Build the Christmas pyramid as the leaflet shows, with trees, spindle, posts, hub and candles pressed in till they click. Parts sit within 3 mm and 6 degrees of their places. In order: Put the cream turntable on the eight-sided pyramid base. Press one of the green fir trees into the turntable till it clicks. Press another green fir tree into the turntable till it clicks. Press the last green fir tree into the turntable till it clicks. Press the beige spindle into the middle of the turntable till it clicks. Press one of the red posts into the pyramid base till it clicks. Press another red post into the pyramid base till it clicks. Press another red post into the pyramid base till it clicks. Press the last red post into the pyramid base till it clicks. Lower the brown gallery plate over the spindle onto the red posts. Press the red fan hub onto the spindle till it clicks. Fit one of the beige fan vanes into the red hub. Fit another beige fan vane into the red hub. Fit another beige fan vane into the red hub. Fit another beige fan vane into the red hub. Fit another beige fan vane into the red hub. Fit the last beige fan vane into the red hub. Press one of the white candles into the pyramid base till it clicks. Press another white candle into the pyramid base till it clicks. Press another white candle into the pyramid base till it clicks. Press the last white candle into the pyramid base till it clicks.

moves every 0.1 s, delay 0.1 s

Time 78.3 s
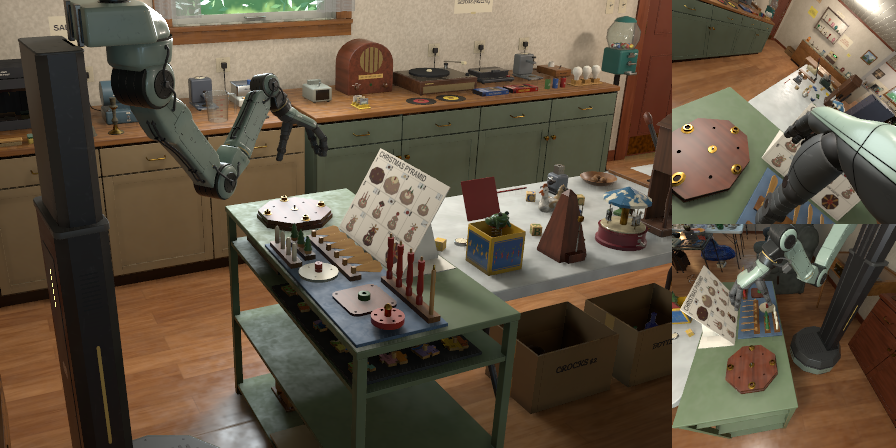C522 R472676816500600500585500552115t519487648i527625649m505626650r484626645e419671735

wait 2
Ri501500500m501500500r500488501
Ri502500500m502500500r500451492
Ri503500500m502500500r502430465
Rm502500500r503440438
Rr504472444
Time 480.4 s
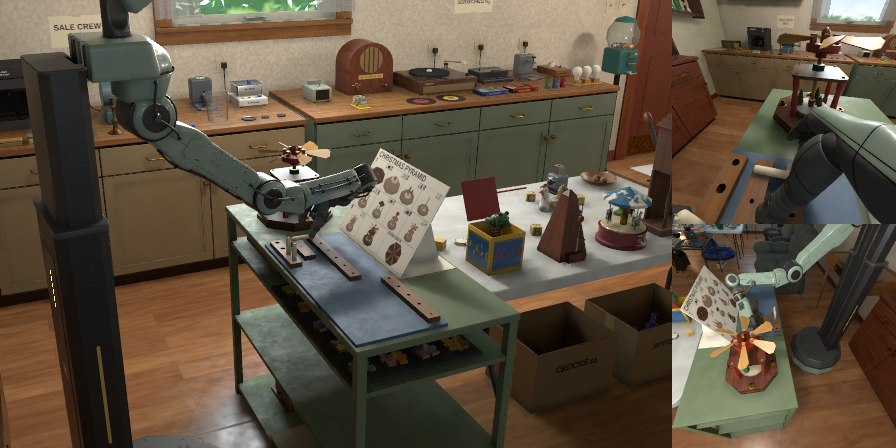C522 R480728792450585483468501595080t521489648i519623649m508553590r487549579e453677724

Rt499505501i500493502
Rt500509501i500489502
Rt500511501i500487501
Rt500511500i500488500
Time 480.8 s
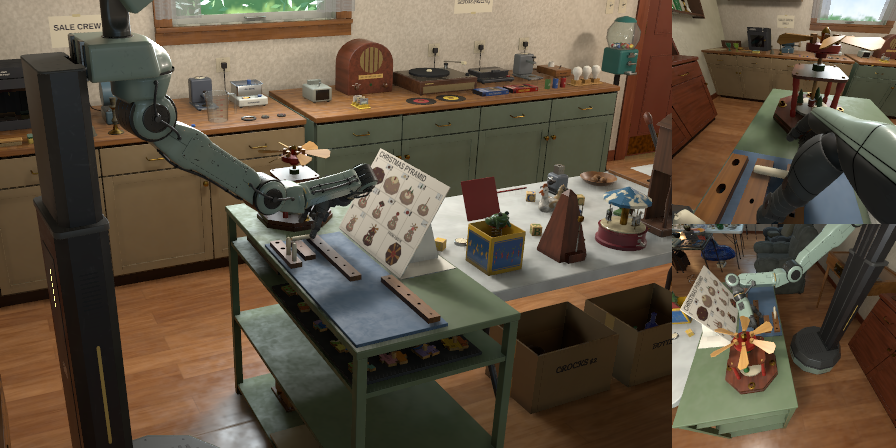C522 R480728792450585483468501595074t519492649i519618650m508553590r487549579e453677724

Rt500511500i500490500
Rt500511500i500490500
Rt500511500i500489500
Rt500511500i500489500
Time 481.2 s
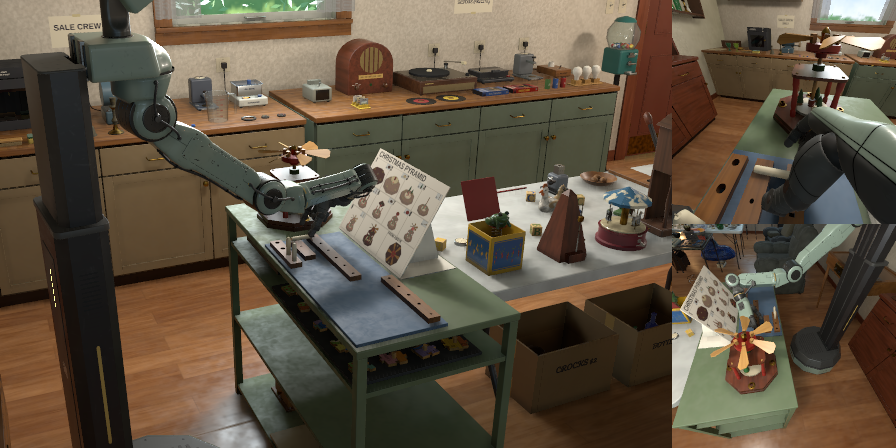C522 R480728792450585483468501595053t519506649i519604650m508553590r487549579e453677724

Rt500510500i500489500
Rt500510500i500489500
Rt500510500i500489500
Rt500510500i501489500
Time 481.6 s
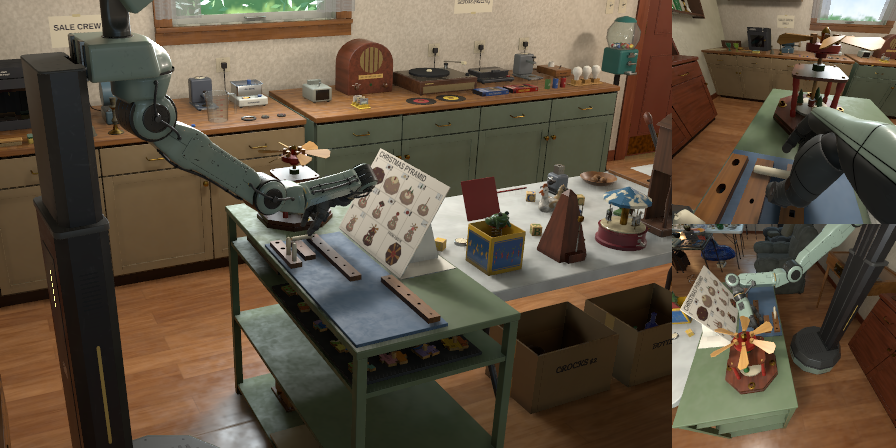C522 R480728792450585483468501595033t519519649i519590650m508553590r487549579e453677724

Rt500510500i500495500
Rt500506500i500498500
Rt501502499i501495499m500500499
Rt501500500i500498500m500499500
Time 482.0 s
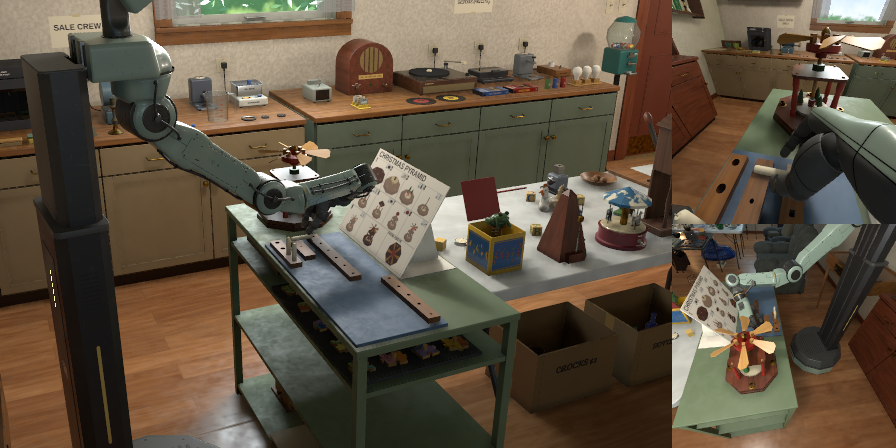C522 R480728792450585483468501595018t519529649i520581650m508553590r487549579e453677724

Rt500503500i500498500m500500501
Rt500502500i500499500m500500501
Rt500507499i501493499m500500498r500500498
Rt500502500i500499500m499500500r500500501
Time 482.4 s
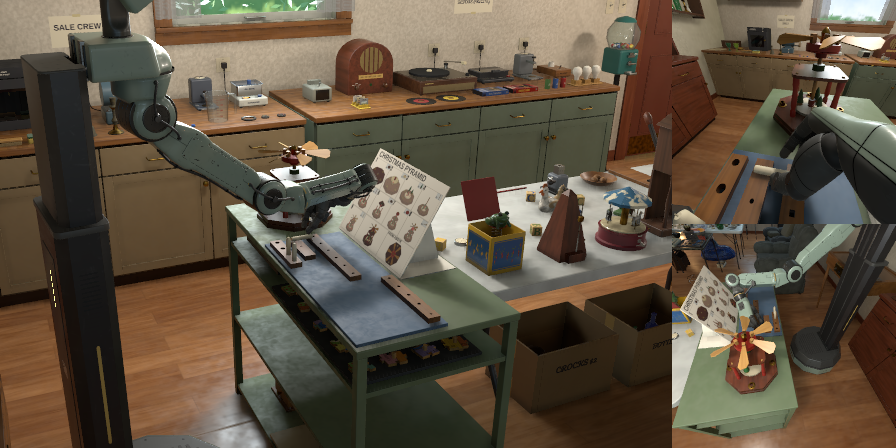C522 R480728792450585483468501595014t520532649i520579650m508552590r487549579e453677724

Rt500502500i500498500m500500499r500500501
Rt499499501i499504501m500500501
Rt500499500
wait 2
R500504500
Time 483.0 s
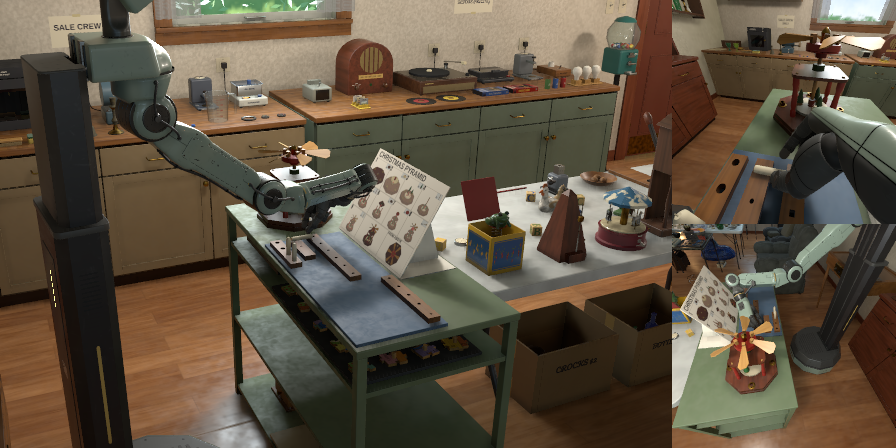C522 R480728792450585483468501595012t520534649i520578650m508552589r487549580e453677724

R500508501
R501510501
R501510500500501501500
R500510499
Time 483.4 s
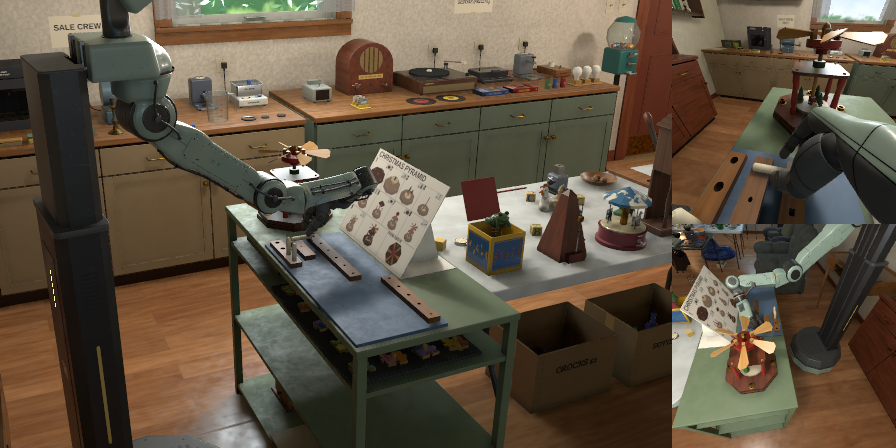C522 R480731793450585482468501595012t520534648i520578650m508552589r487549580e454676724

R500510499
R500508500
R500507500
hold
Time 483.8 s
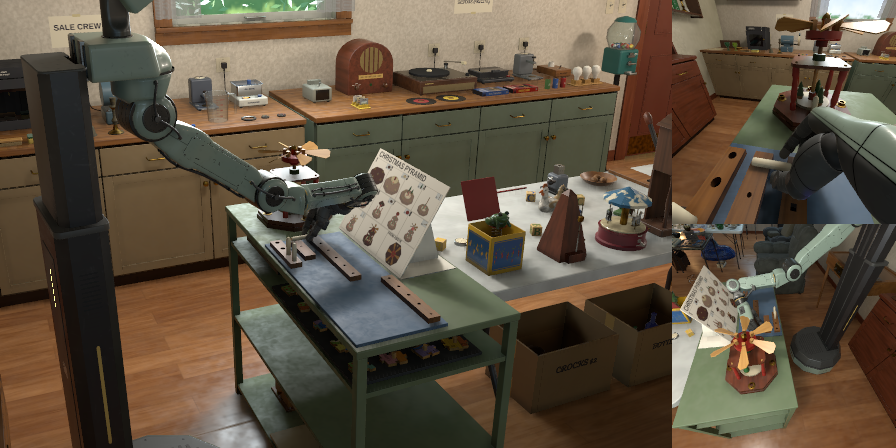C522 R480735792449584483469500595012t520534648i520578650m508552589r487549580e455675724

R500501500
Rt500501500i501497499
Rt500505500i501494500
hold
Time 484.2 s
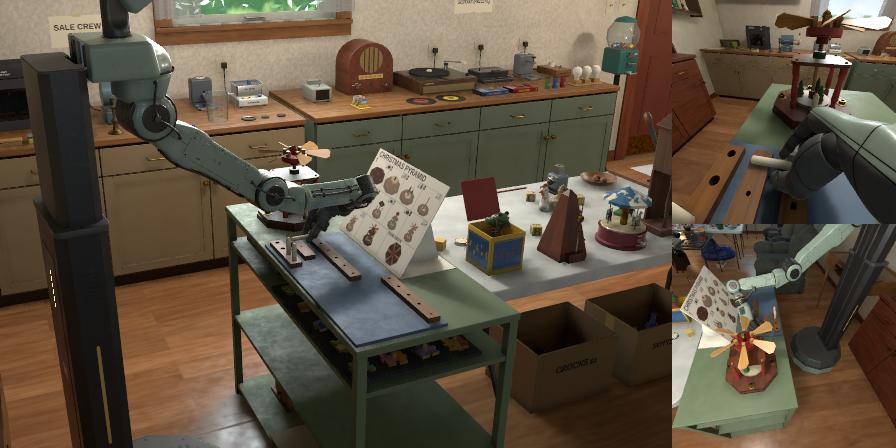C522 R480736792449584483469500595012t520534648i521578650m508552589r487549580e455675724

Ri500496500
Rt500503500i501494500
Rt500503500
Rt500504500i501495500
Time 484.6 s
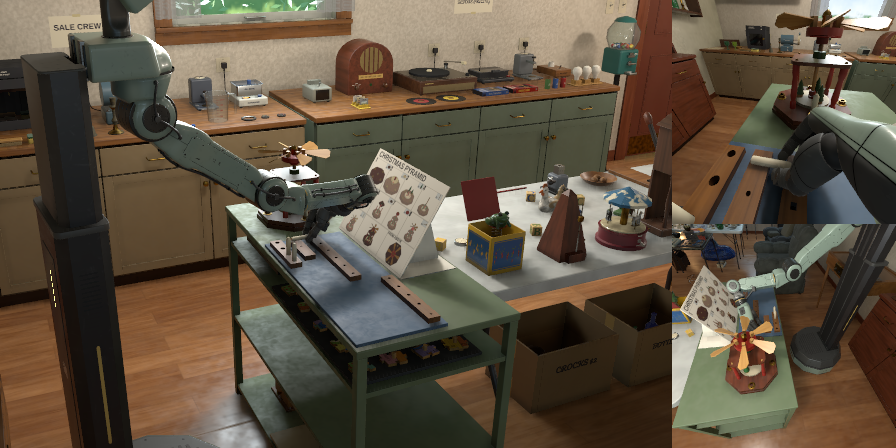C522 R480736793449584483469500595004t520539648i521571650m508552589r487549580e455675724

Rt500504499i500494498
Rt501514495i502485494m500500497r500500497
Rt502524491i504476489m500500496r500500496
Rt503527489i505474488
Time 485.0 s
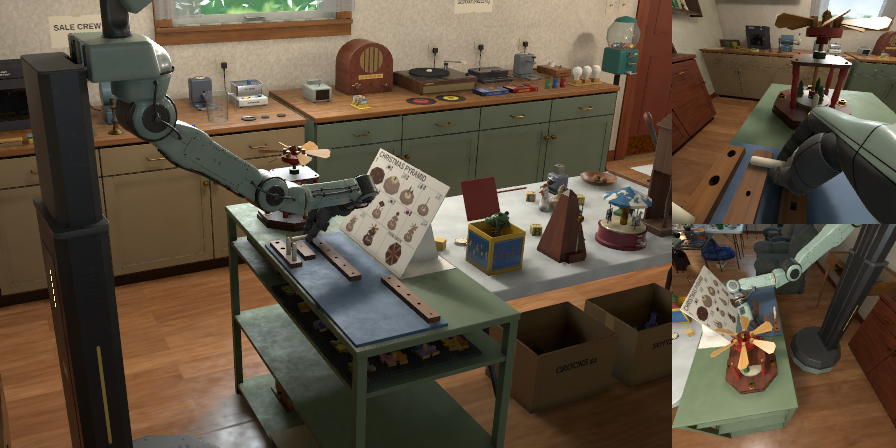C522 R480736793449584483469500595001t520540648i522568650m508552588r487549578e455675724

Rm500500496r500500497
R500499500m500500496r500500497
R500496500t503526490m500500496r500500497
R500492500m500500496r500501497
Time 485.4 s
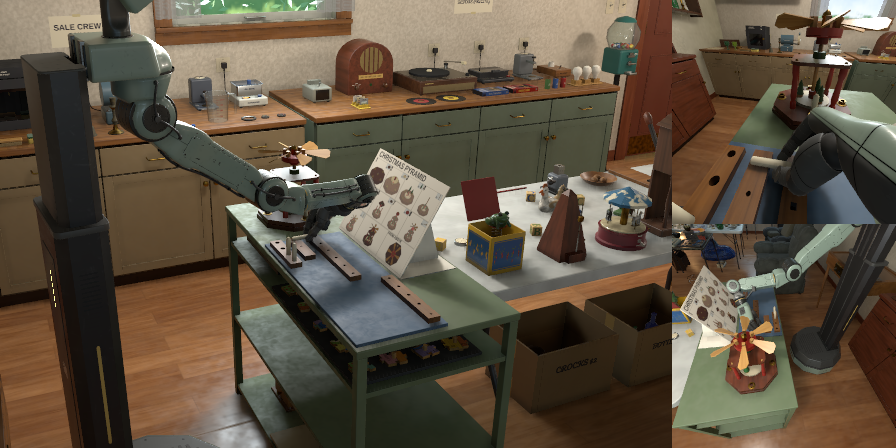C522 R480736793449584483469500595000t520541648i522567650m508552583r487549574e455675724

R500488500m500500496r500501497
R500486500
R500487500m500500497r500501497
R500490500
